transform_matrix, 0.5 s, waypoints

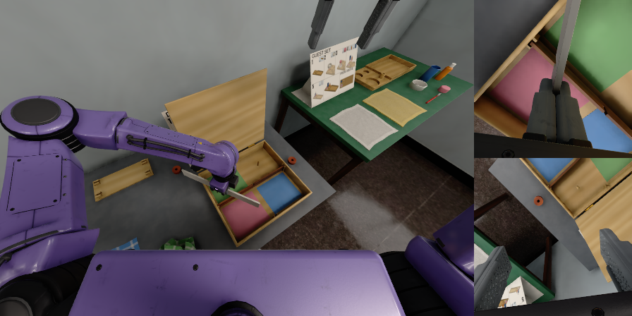R 498 -210 565, 0 0 -100, 0 100 0, 94. L 337 43 153, -3 1 -100, 91 -41 -3, 5. Base. Head 0 57. Camera 120 0 707, 54 0 -84, 0 -100 0
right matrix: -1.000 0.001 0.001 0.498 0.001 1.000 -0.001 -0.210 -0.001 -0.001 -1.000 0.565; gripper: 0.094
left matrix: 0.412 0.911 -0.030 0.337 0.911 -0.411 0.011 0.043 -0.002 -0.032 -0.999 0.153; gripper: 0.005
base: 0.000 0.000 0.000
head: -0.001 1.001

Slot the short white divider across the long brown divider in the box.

right matrix: -1.000 0.001 0.001 0.498 0.001 1.000 0.000 -0.210 -0.001 0.000 -1.000 0.565
left matrix: 0.827 0.562 0.016 0.374 0.562 -0.827 0.014 -0.078 0.021 -0.003 -1.000 0.129; gripper: 0.000
head: -0.001 1.000
